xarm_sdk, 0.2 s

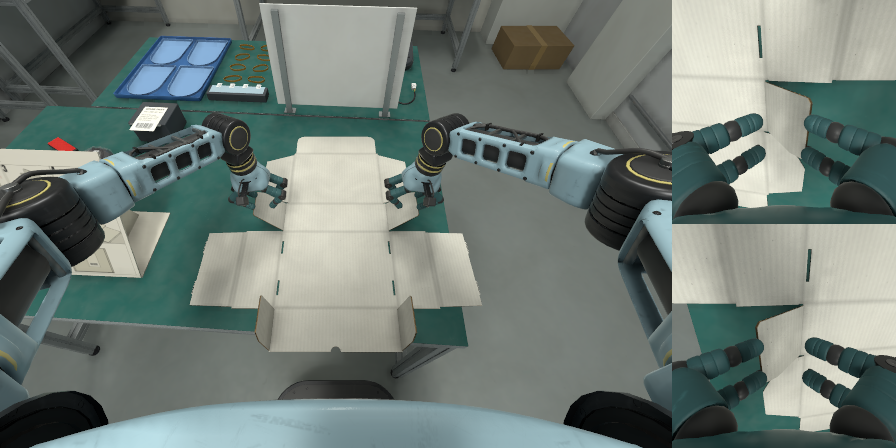R 565 -179 71, 0 13 -99, 0 99 13, 35, tips 19 -25 109, 19 26 111, -19 26 111, -19 -25 109. L 566 179 71, 0 -13 -99, 0 99 -13, 35, tips 19 25 109, 19 -26 111, -19 -26 111, -19 25 109. Base. Head 0 57. Camera 122 0 659, 54 0 -84, 0 -100 0
right.set_servo_cartesian([565.4, -179.3, 71.0, 172.4, 0.2, -180.0])
right.set_gripper_position(267)
right.move_thumb(18.6, -25.1, 109.3)
right.move_index(18.6, 26.2, 110.7)
right.move_middle(-18.6, 26.2, 110.7)
right.move_ring(-18.6, -25.1, 109.3)
left.set_servo_cartesian([566.0, 179.3, 71.1, -172.3, -0.3, -179.9])
left.set_gripper_position(267)
left.move_thumb(18.6, 25.0, 109.2)
left.move_index(18.6, -26.3, 110.8)
left.move_middle(-18.6, -26.3, 110.8)
left.move_ring(-18.6, 25.0, 109.2)
base.move(0.0, 0.0, 0.0)
head.move(0.0, 56.9)

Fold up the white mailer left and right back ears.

right.set_servo_cartesian([565.3, -153.5, 83.4, 167.1, 0.1, -180.0])
right.set_gripper_position(270)
right.move_thumb(18.6, -25.8, 109.9)
right.move_index(18.6, 26.7, 111.2)
right.move_middle(-18.6, 26.7, 111.2)
right.move_ring(-18.6, -25.8, 109.9)
left.set_servo_cartesian([565.4, 153.1, 83.5, -167.0, -0.3, -180.4])
left.set_gripper_position(272)
left.move_thumb(18.6, 25.6, 110.3)
left.move_index(18.6, -26.3, 110.4)
left.move_middle(-18.6, -26.3, 110.4)
left.move_ring(-18.6, 25.9, 111.1)
base.move(0.1, -0.1, 0.0)
